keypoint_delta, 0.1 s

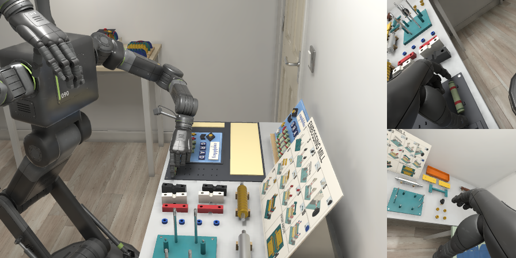R -294 292 866, -1 100 0, 89 1 -45, 96, tips 15 -12 123, 21 106 124, 4 106 125, -13 107 122, -28 104 102. L -87 801 1339, -12 99 1, 8 0 100, 55, tips 15 1 124, 15 -94 125, 6 -44 74, -10 -41 66, -21 -39 60. Base. Camera 818, -1 44 90, 100 2 0

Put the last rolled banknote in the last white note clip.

R500500500500500500500500500 L500504500500500496501500505i500500500m500500499r500500500l500500499 B500500500
